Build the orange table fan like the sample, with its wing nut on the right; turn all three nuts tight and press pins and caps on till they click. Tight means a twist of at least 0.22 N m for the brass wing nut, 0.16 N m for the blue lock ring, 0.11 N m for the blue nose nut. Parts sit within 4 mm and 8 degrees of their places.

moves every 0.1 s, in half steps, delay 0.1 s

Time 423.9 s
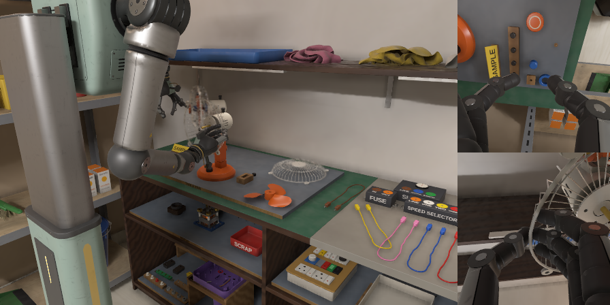C518 R493589580555475580419507558000t500490645i523512644m500504645r477507644e440572451 L430584641506600505435508424031t500525645i523400632m500476646r477397629e360489620

R501498499503498500500
R506498500503496500500t500536474i500483493m500482490r500476486
R508498500500494500500
R510498502500492500500
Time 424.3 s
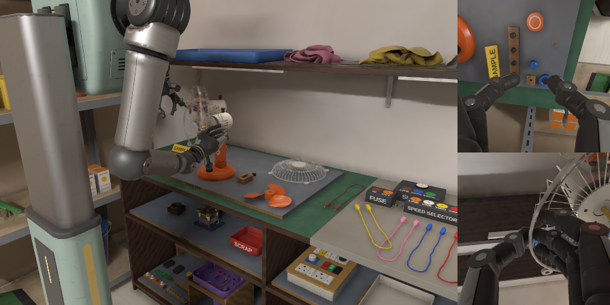C518 R494589580553474581418507556000t500490645i523512644m500504645r477507644e441572451 L430584641506600505435508424031t500525645i523400632m500476646r477397629e360489620

R511498503501490501500
R511498503501490501500
R510498505501494501500
R507498505501496501500
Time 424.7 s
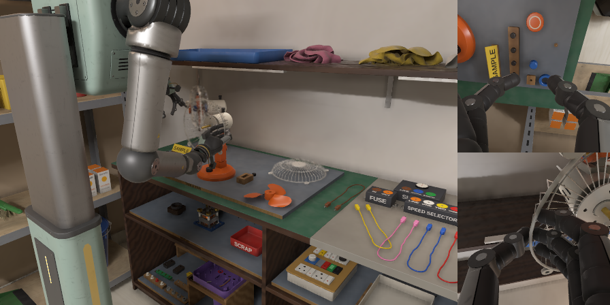C518 R496589582547475584414507551000t500490645i523512644m500504645r477507644e446573450 L430584641506600505435508424031t500525645i523400632m500476646r477397629e360489620

R506498503
hold
R501498499
hold
hold
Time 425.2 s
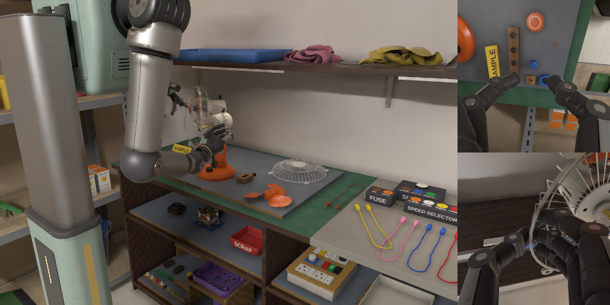C518 R497589583547475585413507550000t500490645i523512644m500504645r477507644e447574451 L430584641506600505435508424031t500525645i523400632m500476646r477397629e360489620

hold
hold
R502498496
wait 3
R504498499
R504498502
R506498503t500536473i500483493m500482489r500477487
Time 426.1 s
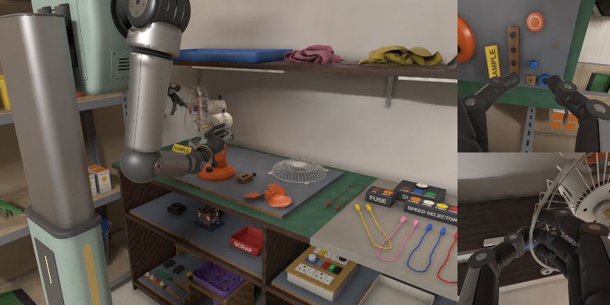C518 R497589583547475585413507550000t500490645i523512644m500504645r477507644e448574451 L430584641506600505435508424031t500525645i523400632m500476646r477397629e360489620

R506498503501498499500
R508498503
R508498503
R506498503
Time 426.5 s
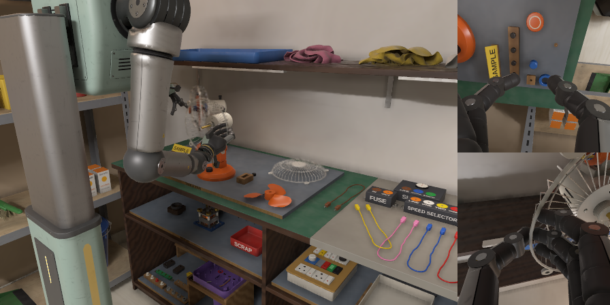C518 R499589584546474585413507549000t500491644i523512644m500505645r477507645e449574452 L430584641506600505435508424031t500525645i523400632m500476646r477397629e360489620

R506498503
hold
hold
hold
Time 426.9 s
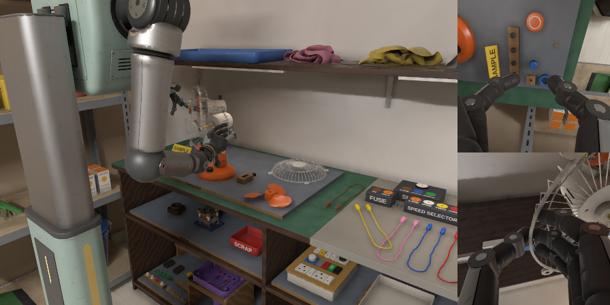C518 R499589584545474585413507549000t500491644i523512644m500505645r477507645e450574453 L430584641506600505435508424031t500525645i523400632m500476646r477397629e360489620

R500498500500498500500t500529481i500487495m500486492r500482491
Rt500511495i500495499m500495498r500494498
Rt500499500i500500501m500501500r500501500
Ri500501500
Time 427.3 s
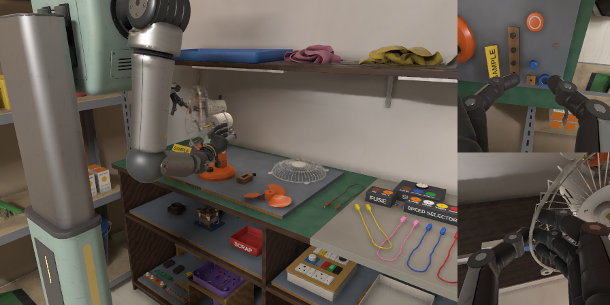C518 R499589585544474586412507548000t500489645i523513645m500505645r477508645e451574452 L430584641506600505435508424031t500525645i523400632m500476646r477397629e360489620

Rm500501500r500501500
Rt500500499i500501500m500501500r500501500
Rt500498500i500503500m500503500r500503500
Rt500492499i500509500m500510500r500508500
Rt500487500i500513501m500515501r500513501
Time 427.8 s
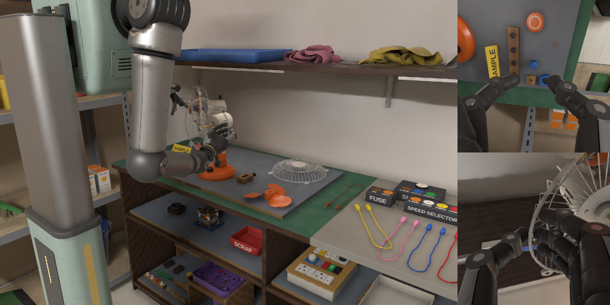C518 R499589585545474586413507548003t500487645i523515645m500508645r477511645e450574453 L430584641506600505435508424031t500525645i523400632m500476646r477397629e360489620

hold
Rt500493500m500509501
Rt500497500i500502501r500503501
Ri500500501
